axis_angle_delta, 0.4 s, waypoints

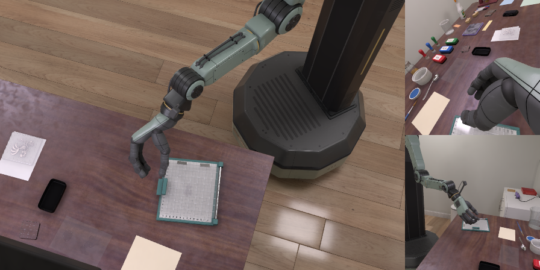R 754 243 884, 28 75 -60, 81 -52 -27, 35, tips 19 29 149, 27 83 150, 5 84 150, -16 85 145. Camera 860 765 2228, -19 -37 -91, -89 46 -1

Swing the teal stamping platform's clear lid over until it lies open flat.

position: 0.1 0.5 -4.2; rotation: 0.62 -0.15 -0.77 1.3; gripper: 3.6; thumb: 0.0 -0.1 0.0; index: 0.0 0.0 0.0; middle: 0.0 0.0 0.0; ring: 0.0 0.0 0.0
